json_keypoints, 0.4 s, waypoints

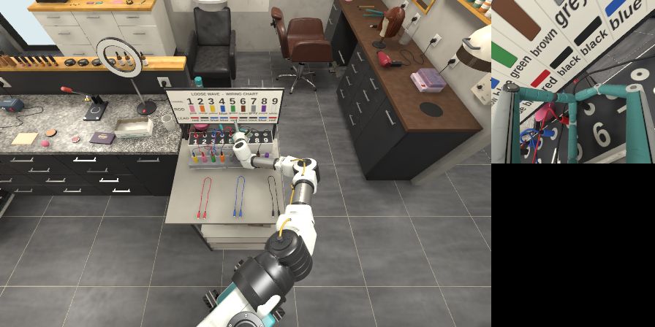R 732 -621 1039, 74 -54 -40, -47 1 -88, 0, tips 0 0 166, 7 6 167, -6 3 166. Base. Head -42 57. Camera 26 -58 2043, 40 -35 -85, -66 -75 0
{"arm": {"points": [643.3, -555.9, 1087.1, 736.5, -620.9, 1047.4, 727.1, -620.7, 1029.8], "thumb": [0.0, 0.0, 165.8], "index": [7.3, 5.6, 166.6], "middle": [-6.4, 2.9, 165.7]}, "base": [0.0, 0.0, 0.000], "head": [-0.725, 1.003]}

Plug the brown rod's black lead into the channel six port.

{"arm": {"points": [640.6, -552.2, 1070.7, 735.6, -617.3, 1034.4, 722.8, -616.7, 1010.0], "thumb": [0.0, 12.3, 157.8], "index": [-7.9, -4.7, 156.6], "middle": [7.1, -4.2, 156.7]}, "base": [0.0, -0.1, 0.000], "head": [-0.723, 1.003]}
